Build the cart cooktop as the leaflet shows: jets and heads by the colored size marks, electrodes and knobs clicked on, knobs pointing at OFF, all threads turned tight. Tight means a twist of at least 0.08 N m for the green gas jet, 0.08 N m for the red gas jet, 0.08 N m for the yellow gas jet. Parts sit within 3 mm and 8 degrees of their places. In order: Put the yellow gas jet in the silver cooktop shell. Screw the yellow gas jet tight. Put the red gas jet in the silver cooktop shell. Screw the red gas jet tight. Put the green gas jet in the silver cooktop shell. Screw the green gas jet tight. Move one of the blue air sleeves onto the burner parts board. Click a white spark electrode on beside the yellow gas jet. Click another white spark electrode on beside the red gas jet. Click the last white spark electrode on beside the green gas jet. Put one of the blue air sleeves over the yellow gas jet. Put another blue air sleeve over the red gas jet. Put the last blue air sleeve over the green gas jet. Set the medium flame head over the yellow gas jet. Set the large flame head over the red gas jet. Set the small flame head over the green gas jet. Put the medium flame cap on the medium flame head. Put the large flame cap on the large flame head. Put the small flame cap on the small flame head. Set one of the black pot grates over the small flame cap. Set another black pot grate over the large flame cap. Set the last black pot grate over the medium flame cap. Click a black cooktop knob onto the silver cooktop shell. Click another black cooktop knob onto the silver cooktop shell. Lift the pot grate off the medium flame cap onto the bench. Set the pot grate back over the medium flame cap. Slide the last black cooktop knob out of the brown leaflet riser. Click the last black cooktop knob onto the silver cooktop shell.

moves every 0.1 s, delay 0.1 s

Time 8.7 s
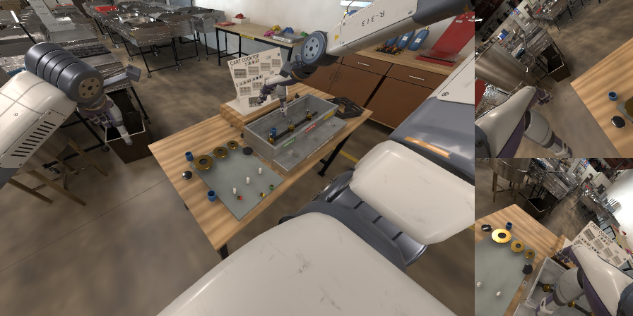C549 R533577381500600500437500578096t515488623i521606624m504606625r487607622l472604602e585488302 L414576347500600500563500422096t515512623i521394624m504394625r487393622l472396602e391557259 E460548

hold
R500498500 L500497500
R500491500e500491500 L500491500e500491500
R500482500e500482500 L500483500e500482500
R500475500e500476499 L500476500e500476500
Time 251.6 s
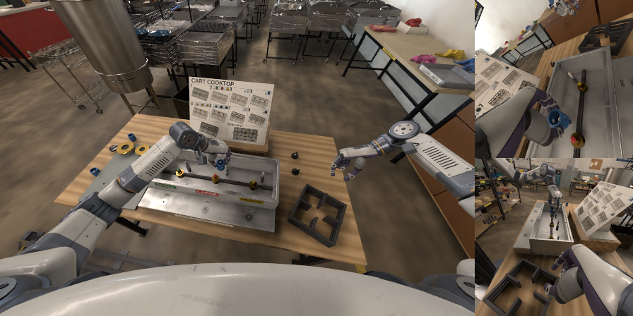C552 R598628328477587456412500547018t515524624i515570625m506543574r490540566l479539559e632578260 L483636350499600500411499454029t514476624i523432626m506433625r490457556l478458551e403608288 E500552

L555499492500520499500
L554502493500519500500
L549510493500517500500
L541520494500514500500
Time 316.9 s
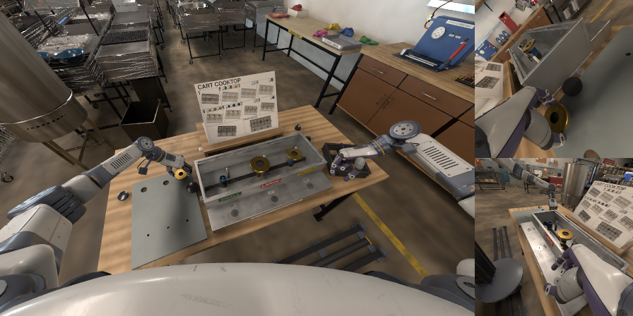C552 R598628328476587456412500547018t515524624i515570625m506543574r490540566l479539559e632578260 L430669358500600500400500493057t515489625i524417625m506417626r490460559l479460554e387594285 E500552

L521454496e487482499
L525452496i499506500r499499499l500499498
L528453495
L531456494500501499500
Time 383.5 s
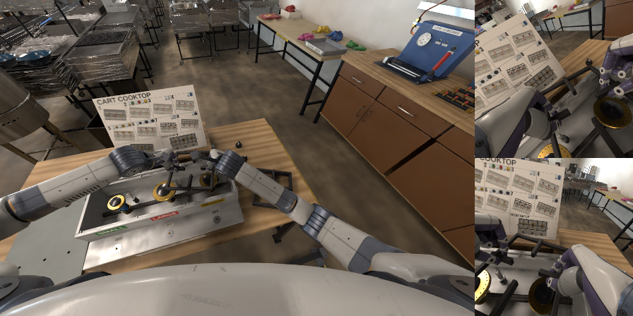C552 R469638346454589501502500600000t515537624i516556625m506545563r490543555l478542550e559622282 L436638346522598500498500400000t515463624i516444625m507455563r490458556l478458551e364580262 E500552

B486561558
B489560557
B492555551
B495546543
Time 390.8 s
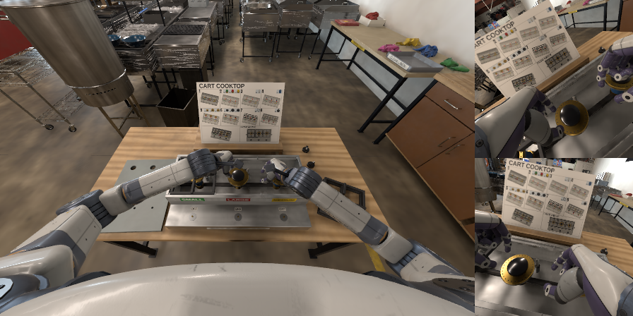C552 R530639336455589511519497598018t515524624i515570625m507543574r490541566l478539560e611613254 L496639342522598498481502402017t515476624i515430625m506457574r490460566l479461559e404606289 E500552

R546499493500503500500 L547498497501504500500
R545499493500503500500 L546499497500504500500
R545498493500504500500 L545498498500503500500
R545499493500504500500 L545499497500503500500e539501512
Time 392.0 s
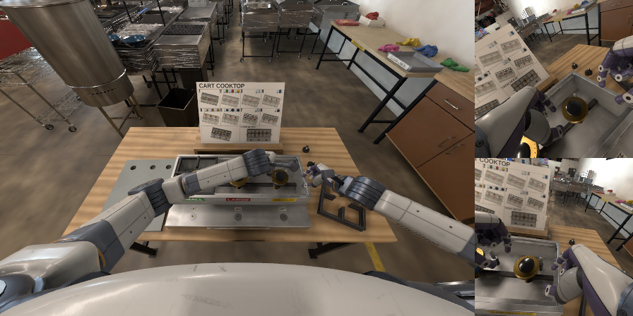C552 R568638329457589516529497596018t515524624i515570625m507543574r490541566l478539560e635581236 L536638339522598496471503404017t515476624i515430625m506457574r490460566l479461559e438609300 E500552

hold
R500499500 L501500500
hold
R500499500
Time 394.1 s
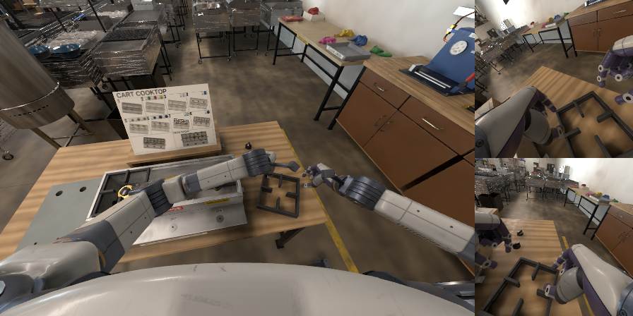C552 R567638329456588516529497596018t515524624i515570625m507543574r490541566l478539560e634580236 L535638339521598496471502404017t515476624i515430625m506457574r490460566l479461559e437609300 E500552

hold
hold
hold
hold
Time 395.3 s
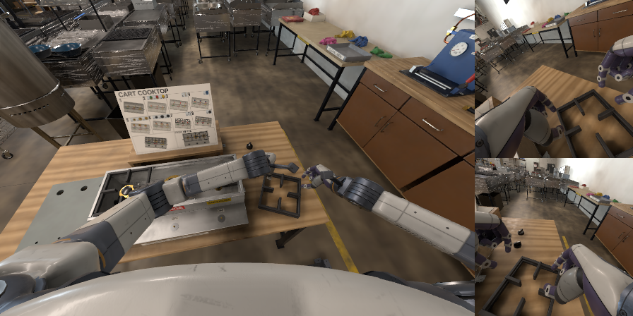C552 R568640329457589516529497596018t515524624i515570625m507543574r490541566l478539560e635582236 L536640339522598496471503404017t515476624i515430625m506457574r490460566l479461559e438610299 E500552

R502538501500499500500 L502537499500499500500
R502539501500499500500 L501539499
R501533500 L501533499500499500500e501508492
R501523500 L500523500
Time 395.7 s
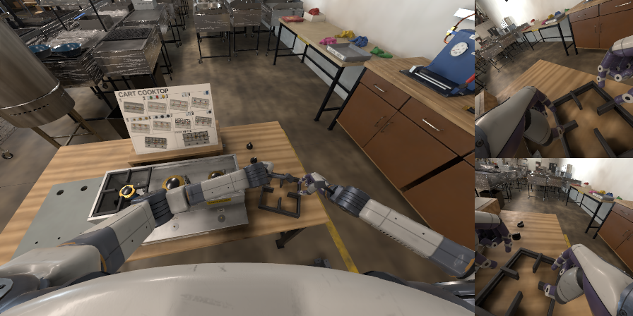C552 R569656330456589515528497596018t515524624i515570625m507543574r490541566l478539560e631591234 L536655339522598496472502404018t515476624i515430625m506457574r490460566l479461559e438615294 E500552

R500512500 L500511500
L500504500
hold
hold
hold
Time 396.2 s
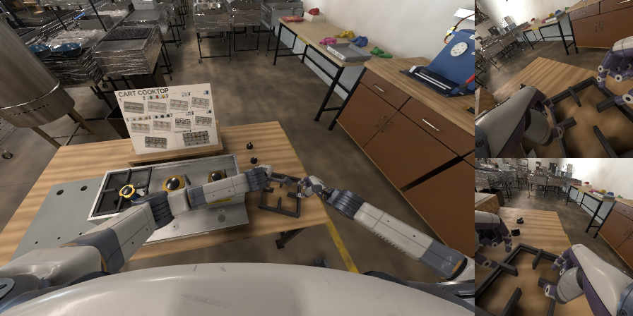C552 R569660330457589515528497596018t515524624i515570625m507543574r490541566l478539560e629594233 L536660339522597496473502404018t515476624i515430625m506457574r490460566l479461559e439616293 E500552

hold
R500508501499500500500 L500508500499500500500
R500516501498500500500 L500517500498501500500
R500521501498500501500 L500523500
R500522500t500504500i500495500 L500522501499500500500t500496500i500505500
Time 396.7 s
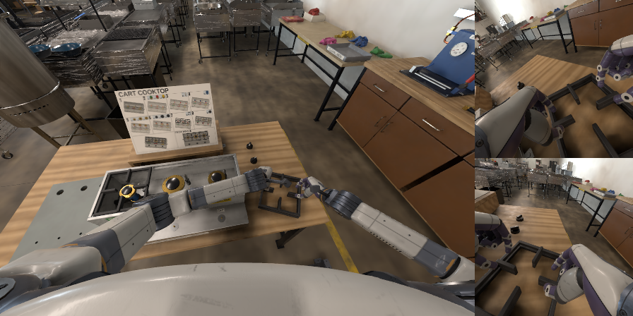C552 R569664330456589514528499596018t515524624i515570625m507543574r490541566l478539560e628596234 L536664339522597494472501404018t515476624i515430625m506457574r490460566l479461559e439616292 E500552

R500520500499500500500 L501520500
R500517500t500504500i500495500 L501516500
R500510500t500504500i501495500 L500510500t500497500i501505500
R500504500i501495500 Lt500497500i501505500
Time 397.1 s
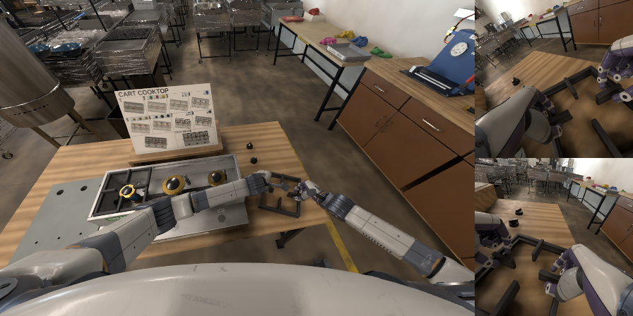C552 R569672330456589512528500596011t515528624i515565626m507543574r490541566l478539560e625600234 L537672339522597494472500404012t515472624i515435625m506456574r490460566l479461559e441618290 E500552

Rt500503500i501495500
Rt500503500i500495500 Lt500497500i500505500
Rt500504500i500495500 Lt500497500i500505500
Ri500495500 Lt499497500i500505500
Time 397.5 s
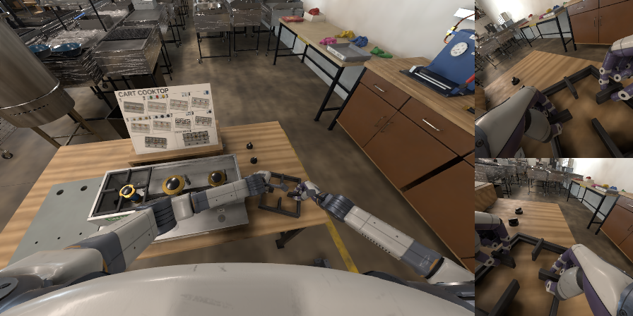C552 R569672330456589512528500596005t515532624i516559626m507543574r490541566l478539560e624601234 L537672339522597494472500404006t516469624i516440626m506456574r490460566l479461559e441618290 E500552

Rt499504500i500497500 Lt499497500i500505500
Rt499504500i500499499 Lt500496500i500501500
Rt500502500
Rt501509497i502487496m500500499r500500499l500500499 Lt500497499i501507498
Rt502518493i504477491m500500497r500500497l501500497 Lt501487495i503518493m500500498r500500498l500499498
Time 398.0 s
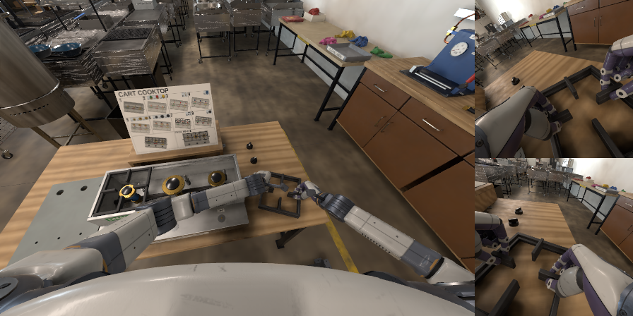C552 R569672330456589512528500596001t515535625i516558626m506544574r490541566l478539560e624601234 L537672339522597494473500404001t515466624i516443626m506456574r490460566l479461559e441618290 E500552

Rt503526488i506469485 Lt502478491i505527488m500500497r500500497l501500497
R500498500m500500497r500500497 L500498499t503474489i506529486m500500497
R499489499t503526488i505472486m500500497r500500497l501500497 L500489499t503474489i505527486m500500497r500500497l501500497
R500477500m500500497 L500477499m500500497r500500497e496493507
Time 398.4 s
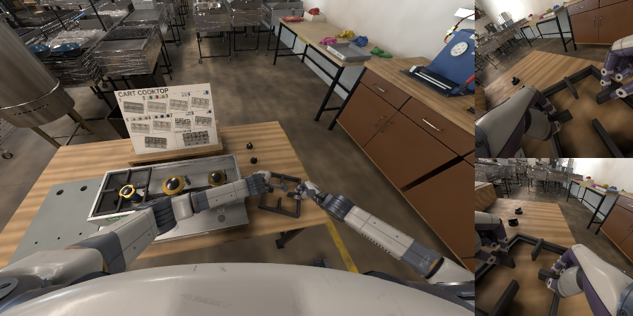C552 R569672330456589512528500596000t515536624i517555626m507544571r490541563l479539557e624601234 L536672339522597494473500404000t515465624i516446625m506456572r490460563l479461557e440618290 E500552

R501463503501497500500m500500497r500500497 L500463499500497500500t503473488m500500497l500500498e496491510
R501455504500493500500m500500497r500500497l500500498 L499454496500494500500m500500497r500500497l500500498e499492509
R499450505500491500500 L497451494500492500500e500494507
R495451505500491500500m500500497r500501497l500501498 L493451495500492500500m500500497r500499497l500499498e499494506
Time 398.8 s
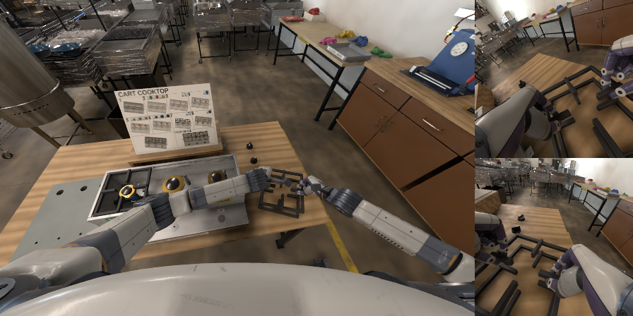C552 R569660331456589511524500597000t515536624i516555626m507544567r490540560l479539554e630592236 L536660338522597495477500403000t515465624i517446626m506456568r490460560l479461554e439616292 E500552

R483459504500491500500 L481459495500492500500e490496504
R470468503500492501500 L469467495500493500500i505527486m500500497l500499498e479497501
R459481502500494501500m500501498r499501499l500501499 L459481496500494500500e468498497
R454490502500496500500 L454491497500496500500m500499498r500499499l500499499e461498492
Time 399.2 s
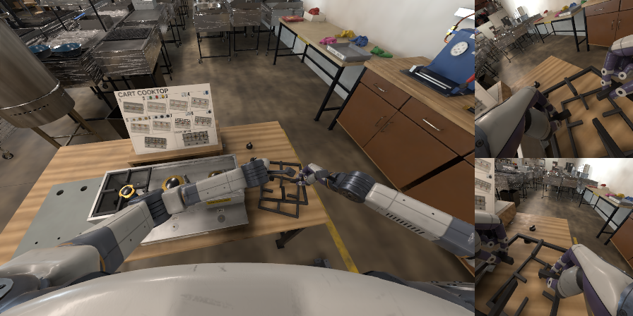C552 R562643332455589505512500599000t515536624i516555626m507544564r491541557l479540552e633584242 L529643336522597498488500401000t515464624i517446626m506456565r490459558l479460552e435614294 E500552

R452496502500497500500 L451497497500497500500e457498489
R453497502500497500500r500501499l500501499 L452498498500497500500e457497487
R453497501500496500500 L452498498500497500500m500500499r499499499e458495486
R453497501501496500500e471529522 L452498497500497500500e458492484
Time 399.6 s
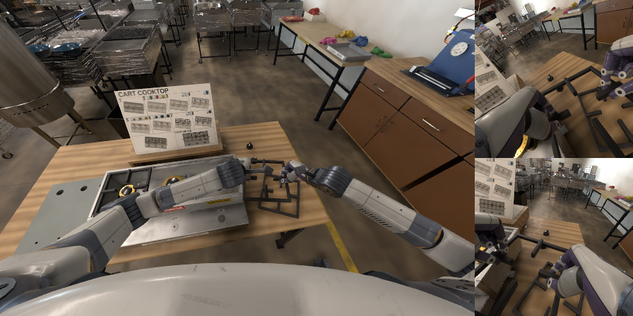C552 R544641334455589503507500600000t515536624i516555626m507545563r490542557l479541551e624599250 L510641336523597499494501400000t515464624i516446625m506455563r490459557l478459551e419614290 E500552

R453497501501497500500e469527522 L452497497500497500500e458490482
R453497501500497500500e466525522 L452497497500497500500e459487481
R453497500500497500500e465523522 L453498497499497500500e460485480
R453497501500497500500e464521522 L452498498500497500500e461483479
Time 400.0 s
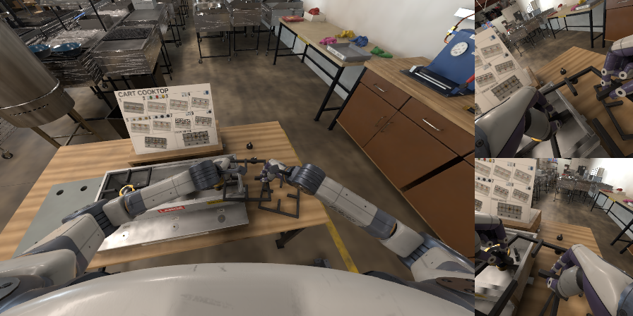C552 R524641335455589501502500600000t515536624i516555626m507545563r490543556l478542551e612611259 L490641335523597500498501400000t515464624i516446625m506455563r490458556l478459551e401610283 E500552

R453497501500497500500e462518521 L452498497500497500500e461481477
R453497501500496500500e461515520 L452497497500497500500e463478476
R453497501500496500500e461513519 L452497497500497500500e464475476
R453497501500497501500e461510519 L453497497500497500500e466472476
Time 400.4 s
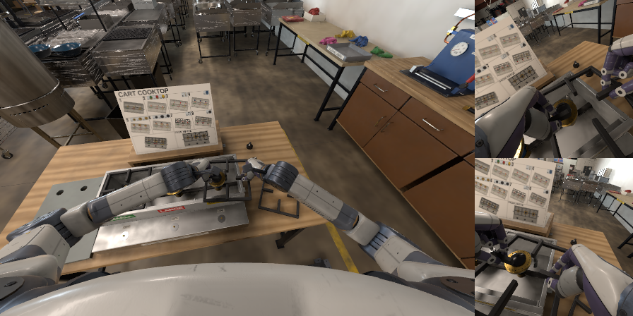C552 R505640335455589499497500600000t515536624i516555626m507545563r490543556l478542551e596619268 L471641335523597501503500400000t515464624i516446625m506455563r490458556l478459551e385602273 E500552

R453497501501497501500e461508518 L453497497500497500500e469470475
R453497500501497500500e460505517 L453497497500497500500e471468475
R453497500500497500500e459503516 L453498497500497500500e474466475
R453497501500497500500e459501515 L453497497500497500500e477464476
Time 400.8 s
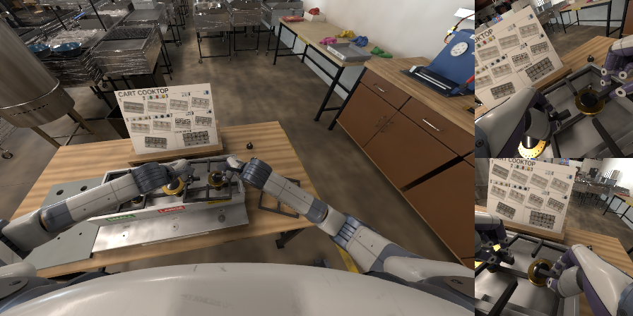C552 R487640336454589497493500600000t515536624i516555626m507545563r490543556l478542551e580622276 L454640334523597502506500400000t515464624i516446625m506455563r490458556l478459551e372590263 E500552

R453497501500497500500e460500513 L453498497500497500500e480463477
R453497501500497500500e460498512 L453497497500497500500e482462478
R453496501500497501500e460496511 L453497497500497500500e485462479
R456497500501497500500e462494510 L455497497500497500500e489464482
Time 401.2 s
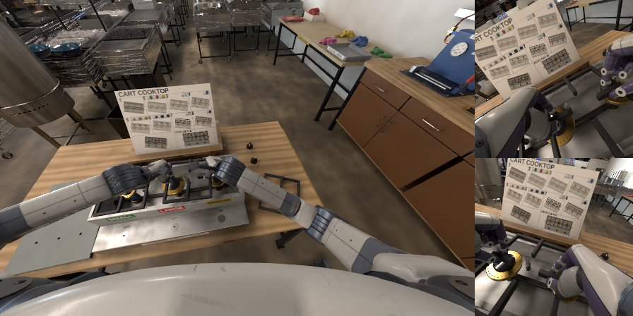C552 R468640337455589495489500599000t515536624i516555626m507545563r490543556l478542551e562622282 L434640334523597503511500401000t515464624i516446625m506455563r490458556l478459551e363575253 E500552

R461496500501497500500e467493509 L461497497500497500500e492469486
R469497500500497500500e476490511 L469497498
R483497501e488492509 L483498499500499500500
R495498500e497496504 L494498499
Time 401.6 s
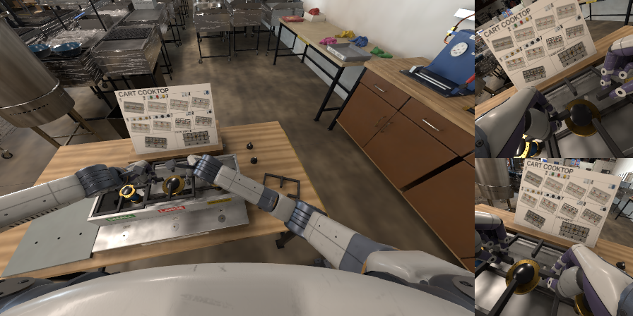C552 R449639338455589493484500599000t515536624i516555626m507545563r490543556l478542551e549619286 L416639333523597504515500401000t515464624i516446625m506455563r490458556l478459551e359562247 E500552

Re501500500
hold
hold
hold
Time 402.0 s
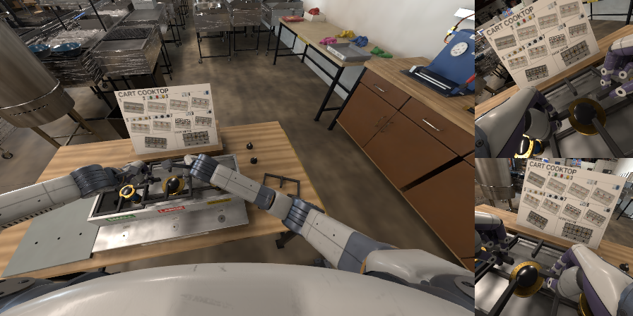C552 R447639338455589492484500599000t515536624i516555626m507545563r490543556l478542551e548618287 L414639333523597503516500401000t515464624i516446625m506455563r490458556l478459551e359561246 E500552

hold
Rt504526488 L500498499
hold
hold
R501505500502500501500e507498503 L500504500502500501500
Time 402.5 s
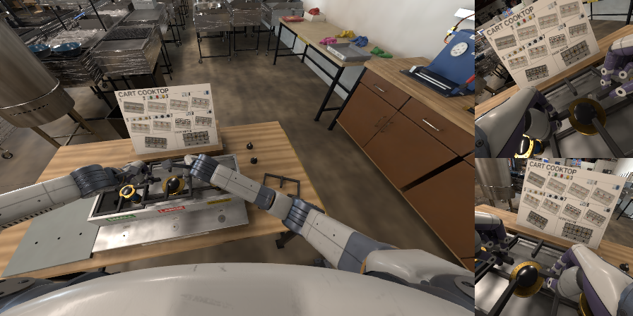C552 R447639338455589492484500599000t516536624i516555626m507545563r490543556l478542551e548618287 L414639333523597504516500401000t515464624i516446625m506455563r490458556l478459551e359561246 E500552

R501511500504500502500e511498505 L500510500504500502500
R501515500e509500502 L501514500503500502500
R501512500e504501499 L500512500
R501506500e502501498 L500506499
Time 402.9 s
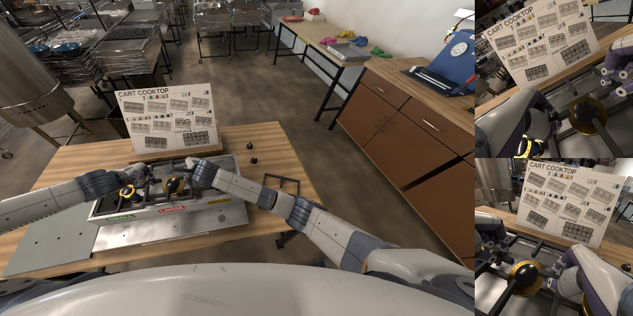C552 R447642338454589495484497599000t516536624i516555626m507545563r490543556l478542551e551618288 L414642333521598507516503401000t515464624i516446625m506455563r490458556l478459551e359564246 E500552

Re501500499
R501498499 L500498499
hold
R501499499
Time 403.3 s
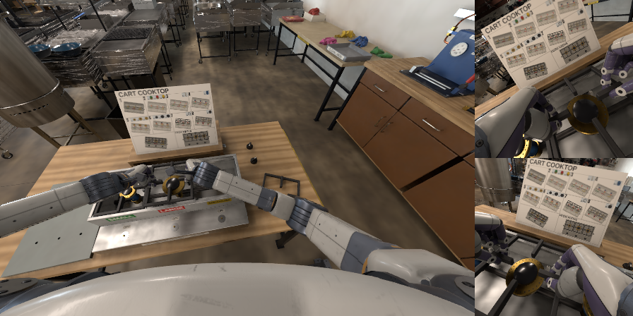C552 R447645339454589496484496599000t516536624i516555626m507545563r490543556l478542551e551619288 L414645333521598507516504401000t515464624i516446625m506455563r490458556l478459551e360565247 E500552

R501499499501501501500
R501499499 L500499499501501501500
R501500499 L500500499
R501502500 L500502499
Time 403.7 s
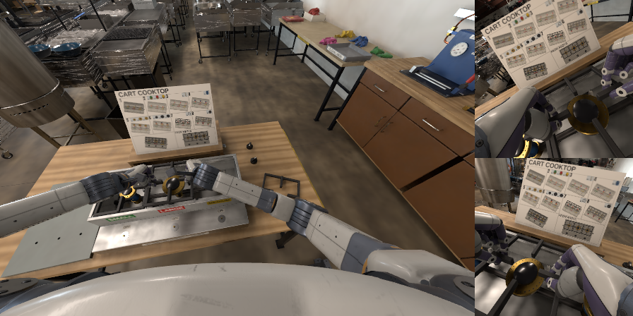C552 R447646338453588497485495599000t516536624i516555626m507545563r490543556l478542551e551619287 L414646333520598508515505401000t515464624i516446625m506455563r490458556l478459551e360565247 E500552

R501503499 L500503500
R501504500 L500504499
R501504500 L500504499
R501504499 L500504499
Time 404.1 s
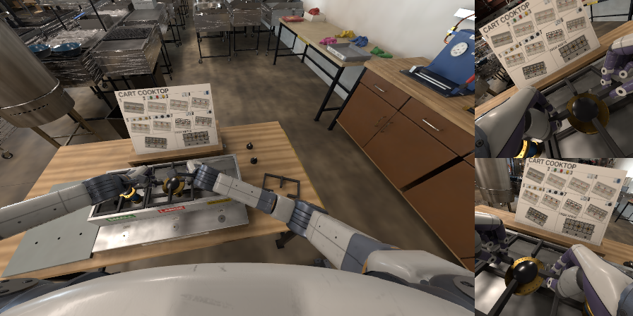C552 R447648339453588497485496599000t516536624i516555626m507545563r490543556l478542551e551620286 L414648333520598508515505401000t515464624i516446625m506455563r490458556l478459551e360566247 E500552

R501503499 L500504499500500500500
R501502499 L500502499
hold
hold
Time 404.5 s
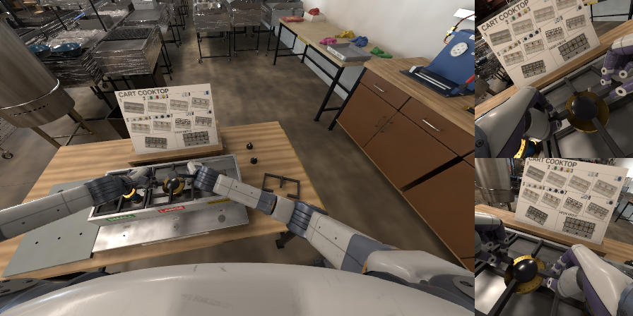C552 R447649339453588497485495599000t516536624i516555626m507545563r490543556l478542551e551620286 L414649334520598508515505401000t515464624i516446625m506455563r490458556l478459551e360568247 E500552

R500501500t502516494i503483493 L501501500t502484494i503517493
Rt500503499i500497499 Lt500497499i500503499
R500500500t500498500i500502500 L500500500t500502500i500498500
Rt500496500i500504500 Lt500504500i500496500
Rt500493500i499509499m500500502r500499501l500499501 L500500500t500508500i499491499m500500502r500501501l500501501
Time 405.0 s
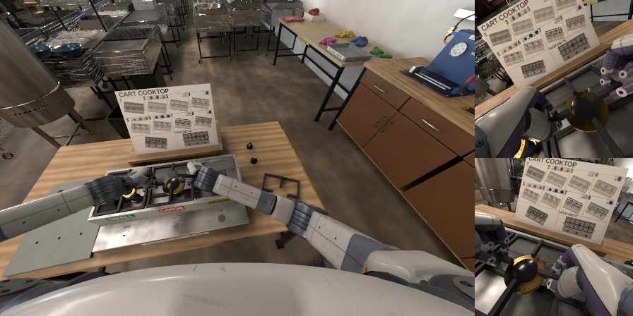C552 R447650339453588497485495599002t516534624i516557626m507545563r490543556l478542551e551620286 L414649334520598508515505401002t515466624i516444626m506455563r490458556l478459551e360568247 E500552

Rt500487500i499515499m500500504r500497503 Lt500513500i499485499r500503503l501502503
Rt500492501i499511500m500499504r500498506l500499504 Lt500508501i499488500m500501507r500501506l501502505
Ri500505500m500499507r500499504l500499503 Lt500503500i500494500m500501504r500501505l500501503
R500498500m500499507r500500503l501498506 L500498500t500499500m500501508l500500502
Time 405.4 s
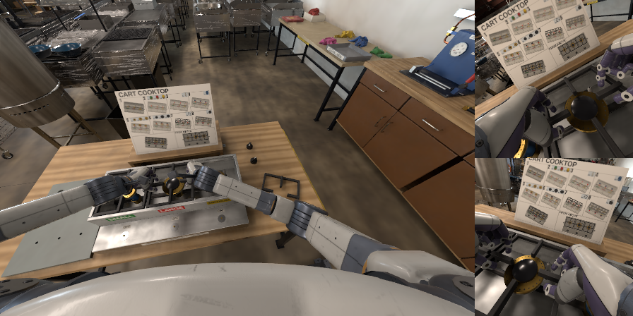C552 R447650339453588497485495599018t516524624i515569625m507545566r490540559l478541552e551620286 L414649334520598507515505401018t515477624i515431625m506456565r490460559l479461554e360568247 E500552

R501489500i500499500r500500502l501499504e502496506 L500489500t500499500i500501500r500500502l500500502
R503480500r500500502l501499504 L502480500m500500505r500500502
R515480498500502500500m499500502r500500502 L515480501500502500500
R530487497500504500500r500500502l500500502 L530487502500504500500r500500502l501500502
